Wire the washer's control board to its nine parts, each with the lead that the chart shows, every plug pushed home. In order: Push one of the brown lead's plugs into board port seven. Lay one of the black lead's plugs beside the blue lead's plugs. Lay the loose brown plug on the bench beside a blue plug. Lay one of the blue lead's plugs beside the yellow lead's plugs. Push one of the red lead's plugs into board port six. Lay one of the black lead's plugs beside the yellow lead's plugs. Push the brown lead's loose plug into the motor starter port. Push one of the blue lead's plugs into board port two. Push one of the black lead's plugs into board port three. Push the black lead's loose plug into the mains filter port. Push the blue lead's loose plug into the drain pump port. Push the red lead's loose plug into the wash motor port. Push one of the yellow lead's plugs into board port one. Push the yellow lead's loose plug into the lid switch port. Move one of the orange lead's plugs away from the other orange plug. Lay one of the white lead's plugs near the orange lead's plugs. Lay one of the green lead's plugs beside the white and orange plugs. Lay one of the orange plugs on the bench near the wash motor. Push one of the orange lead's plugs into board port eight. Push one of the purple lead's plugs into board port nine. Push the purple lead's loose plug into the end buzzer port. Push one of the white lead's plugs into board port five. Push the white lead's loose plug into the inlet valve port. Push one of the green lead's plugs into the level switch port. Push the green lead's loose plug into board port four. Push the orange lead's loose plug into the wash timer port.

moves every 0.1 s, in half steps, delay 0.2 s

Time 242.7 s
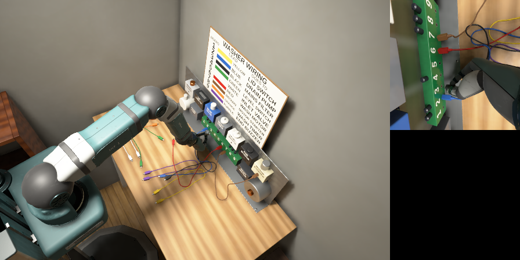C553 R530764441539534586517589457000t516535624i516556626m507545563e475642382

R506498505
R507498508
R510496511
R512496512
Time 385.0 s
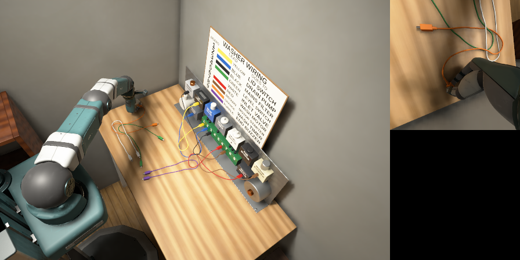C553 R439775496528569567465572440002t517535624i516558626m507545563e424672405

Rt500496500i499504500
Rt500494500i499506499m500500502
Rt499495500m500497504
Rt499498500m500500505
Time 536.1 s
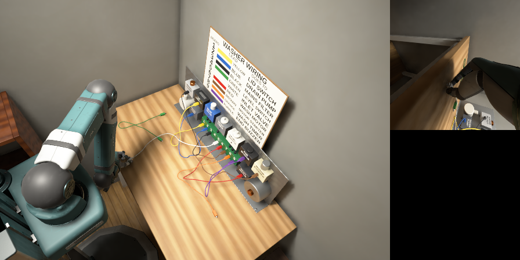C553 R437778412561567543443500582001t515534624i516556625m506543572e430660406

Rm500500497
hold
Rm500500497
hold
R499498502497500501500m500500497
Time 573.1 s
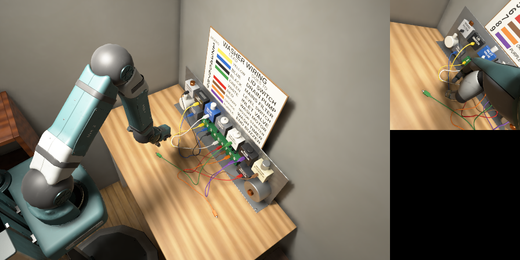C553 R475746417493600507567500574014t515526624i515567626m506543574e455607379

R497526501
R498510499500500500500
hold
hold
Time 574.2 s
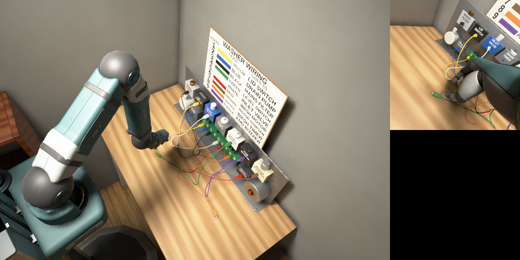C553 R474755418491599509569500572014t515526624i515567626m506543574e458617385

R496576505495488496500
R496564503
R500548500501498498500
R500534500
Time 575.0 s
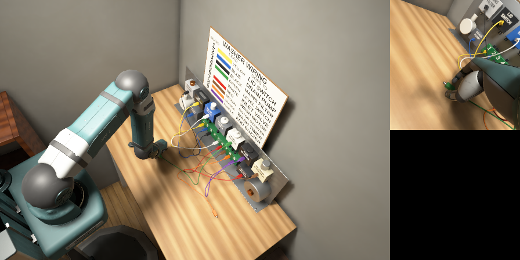C553 R473777419494600504562500579014t515526624i515567626m506543574e461636392

hold
Rt500505500i501494500
Rt500504500i501494500
Rt500504500i501494500
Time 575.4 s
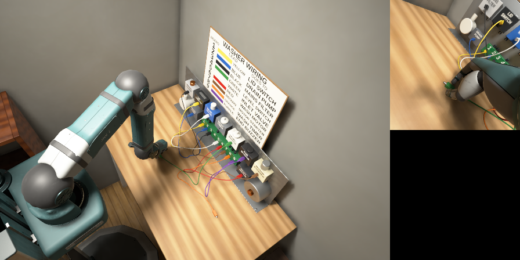C553 R473777419494600504562500579007t515531624i516562626m506543574e461636392

Rt499504500i500494500
Rt500502500
Rt500505498i501493497
Rt501511496i502488495m500500497
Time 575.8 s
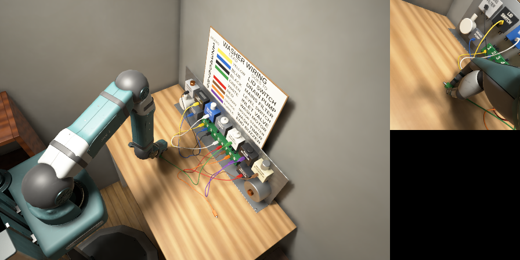C553 R473777419494600504562500579002t515533625i516557627m506543574e461636392

Rt502516494i503485493
Rm500500497
Rm500500497
Rm500500497
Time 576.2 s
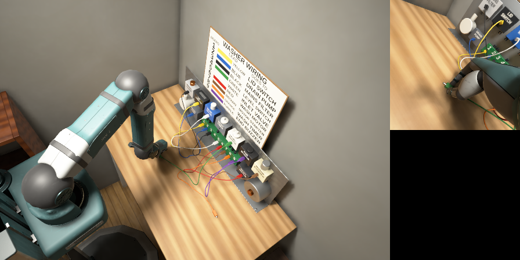C553 R473777419494600504562500579000t515534624i516555625m506543571e461636392

Rm500500497
hold
Rm500500497
hold
Rt502513496i502487495m500500497
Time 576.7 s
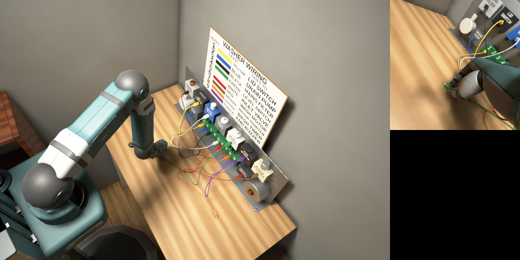C553 R473777419494600504562500579000t515534624i517556625m507543567e461636392

R502500501503506504500t501511497i501489496
R503500499506514507500t502509497i501491497m500501498
R503500499510522511500t502508498i501492498
R504500497516528514500t501507498i501493498m500501499
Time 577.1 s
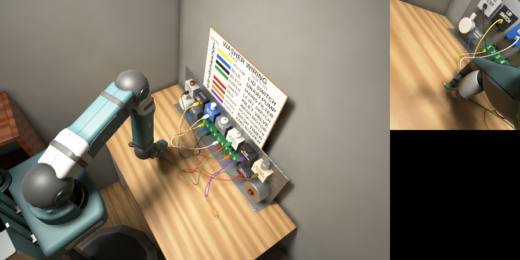C553 R473777420493600506564500577001t515534624i516556625m507544564e461636392

R504502497517530515500i501493498
R504502497517530515500t501506499i501494498
R504502497519530516500m500500501
R503502495520530514500
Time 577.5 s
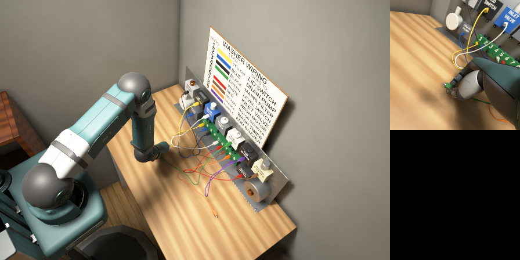C553 R473777420485597518578500563002t515534624i516556626m507545563e462638391

R503504495523528513500i500495498m500500502
R503504495524528511500t501505498
R502504496525526512500
R502504496526526510500
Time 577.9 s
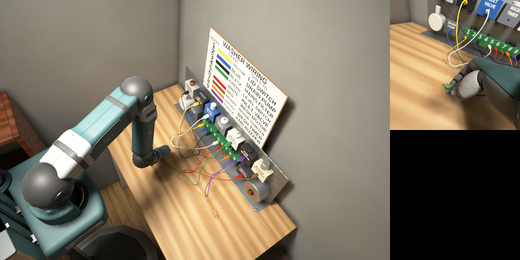C553 R474777420481591537589500545002t516534624i516556625m507545564e463642391

R502504496529524509500
R503504495532522508500m500500501
R501506494532520508500
R500506496532520508500
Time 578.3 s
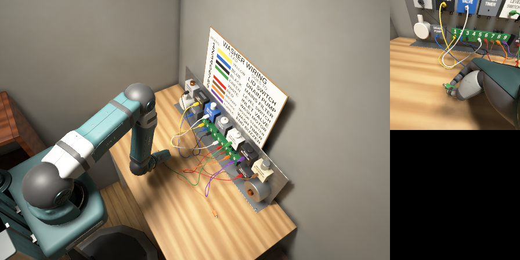C553 R474777419484579560596500526002t516533624i516556625m507545565e465651391

R500506496534518507500
R500508496535516505500
R500508496530512503500
R500508496522508501500
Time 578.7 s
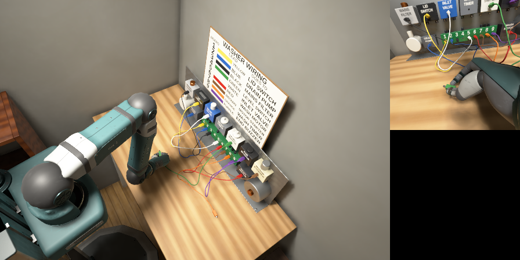C553 R474777419488564576599501515002t516534624i516556625m507545566e465659391

R501508498
R500508500
hold
R500504500500500500500
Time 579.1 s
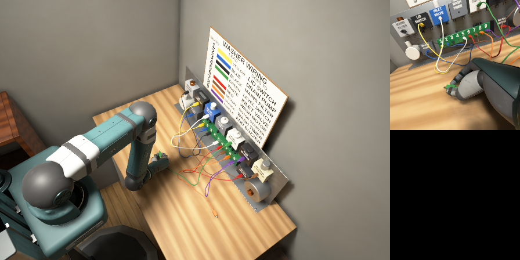C553 R474778419491553584599500510002t516534624i516556625m507545566e465668390

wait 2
Rt499508498i501493498m500499501
Rt500515495i503485494
Rt501524491i505477490m500500499
R500500500t501525490i504476489m500501498
R501482498500502504500i505476489m500501498
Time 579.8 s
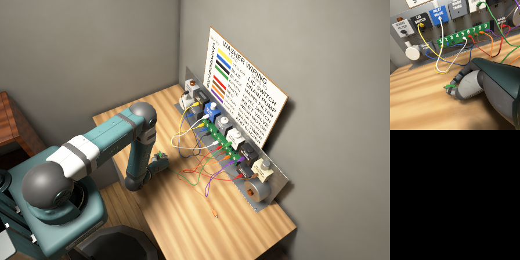C553 R474778419491553585599500510000t517535624i516556625m507544566e465669390

R503462499503506512500m500500498
R506446496507514528500m500500498
R509438495511524543500
R513434495514530551500
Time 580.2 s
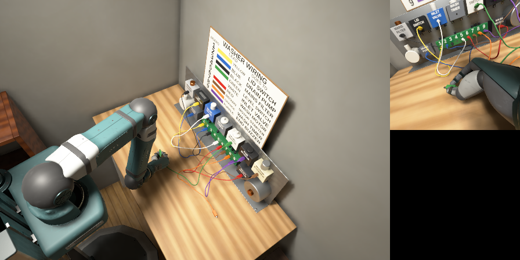C553 R475772419490550586599510505000t516535624i516556625m507545564e466661391

R518434495515534553500
R530442497513538552500
R545452499514542551500
R560462504513544548500
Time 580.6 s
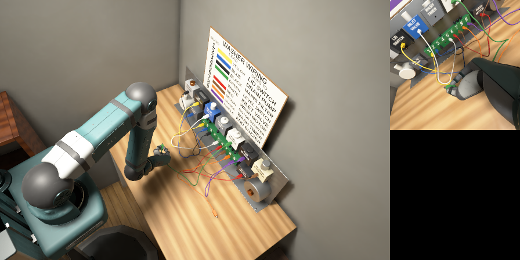C553 R479758418496538593587547485000t516535624i516556625m507545563e466641389

R574468506512546545500
R581472507511548543500
R584474509513550544500
R586476510511550543500
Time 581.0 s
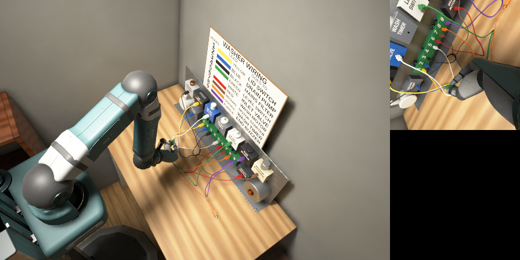C553 R492751419513531594563571468000t516535624i516556625m507545563e468630384

R587480512510550540500
R590498520508542530500
R594524531506532520500
R586548538501518512500
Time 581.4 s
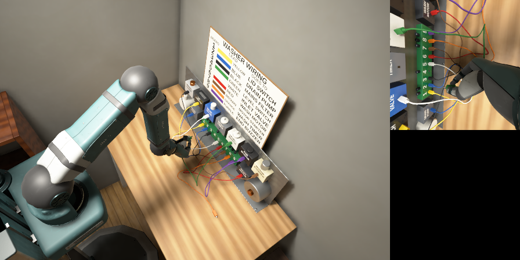C553 R510747422537530588525588460000t516535624i516556625m507545563e469621378

R574560539500508504500
R556560531500504500500
R541554521i505474488
R528540515
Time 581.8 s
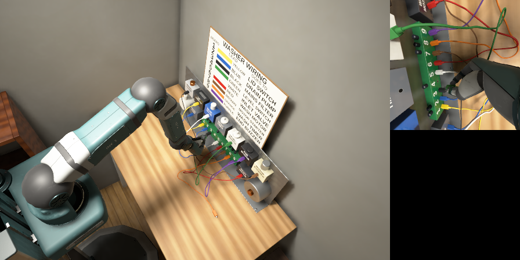C553 R528758430545531584514590459000t516535624i516556625m507545563e475634379

R521524512
R513510506
R506504501500500500500
R502500501
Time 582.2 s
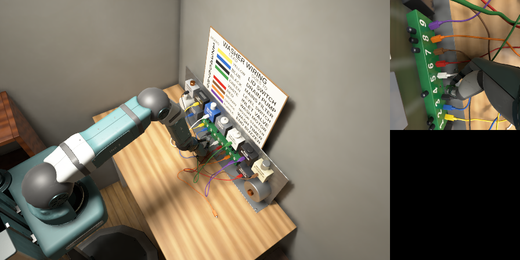C553 R533764433545531583514590459000t515535624i516555626m507545563e477641379

hold
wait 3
R504498502499502502500
R508498502497502505500
R510500502
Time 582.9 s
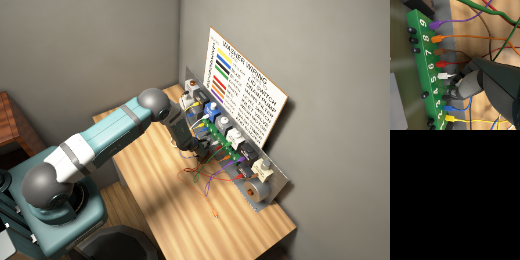C553 R533764433545532583513590459000t515535624i516555626m507545563e477642379

R509500504
R508500506500500500500
R507498508
R507498508
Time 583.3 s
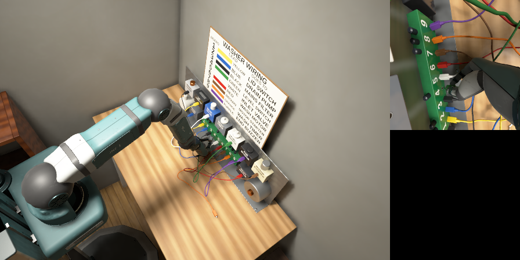C553 R535764433546534582511590457000t515535624i516555626m507545563e477642379

R509498509
R512498512
R514496513
R515496516
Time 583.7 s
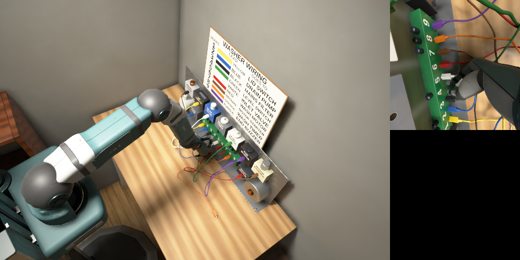C553 R536764434546534582511590457000t515535624i516556626m507545563e477642379

R517496517
R517496519
R517496519
R517494519
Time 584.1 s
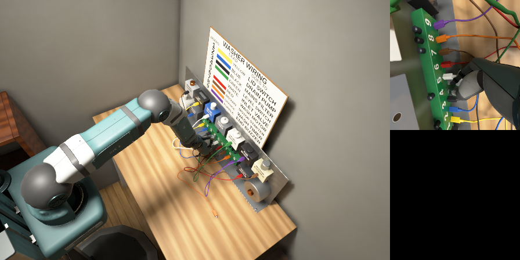C553 R537764435546534582510590457000t514536623i516556626m507545563e478643379

hold
hold
R516496518
hold
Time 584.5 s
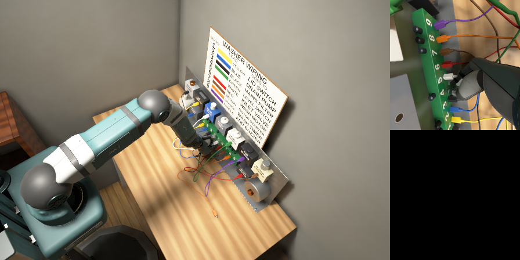C553 R537764435546535582510590457000t513536623i516556626m507545563e478643379

R510496516
R504498511
R498498508
R496500505
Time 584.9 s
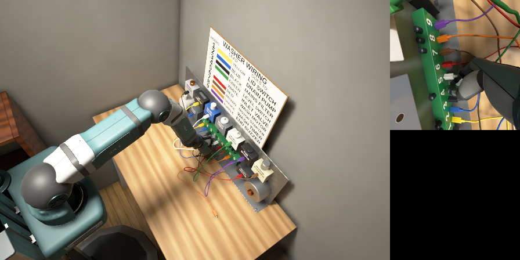C553 R537764435546534582510590457000t514536623i516556626m507545563e478643379

R496500505
hold
R501498507
R506496511
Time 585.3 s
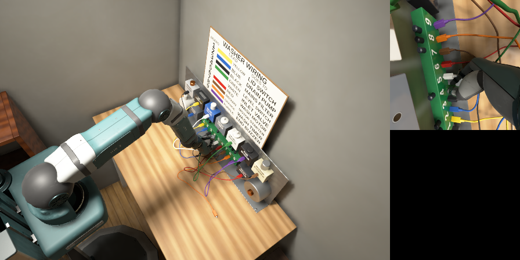C553 R537764435546534582510590457000t515536623i516556626m507545563e478643379

R509496513
R512496517
R514496518
R516494518
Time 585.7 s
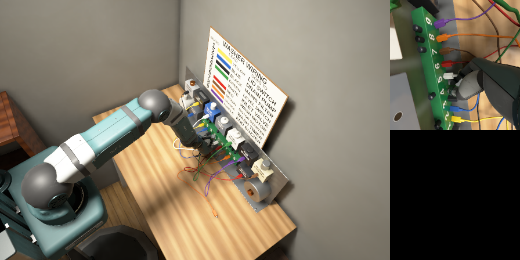C553 R537764435546534582510590457000t514536623i516556626m507545563e477643379

R516494518
hold
hold
R512496517
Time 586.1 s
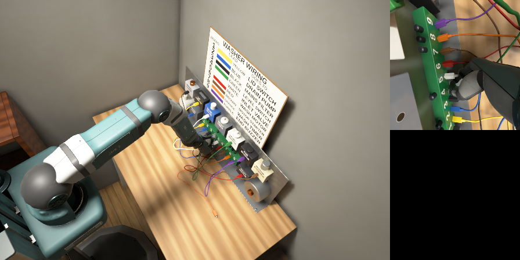C553 R537764435546535582510590457000t514536623i516556626m507545563e478643379

R507498510501500498500
R501500503500500500500t504524491
R502500501t503517494i503481492m500500502
Rt502504498i501497497m500500504
Rt501495500i499507499m500498508
